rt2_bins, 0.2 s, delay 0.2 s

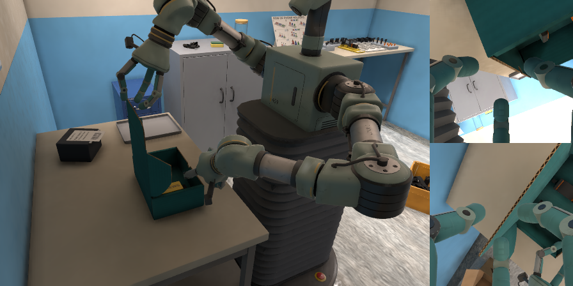R 598 30 316, 47 0 -88, -88 -1 -47, 37, tips 0 -27 147, 23 13 147, -23 13 147. L 443 100 91, 1 -74 -67, 100 1 0, 51, tips 0 34 146, 29 -17 147, -29 -17 147. Base. Camera 726 756 602, -38 -78 -50, -91 42 3

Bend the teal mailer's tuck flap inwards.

0 128 127 128 128 128 128 187 128 128 128 128 128 128 128 128 128 128 128 128 128 128 128 163 128 128 128 128 128 128 128 128 128 128 128 128
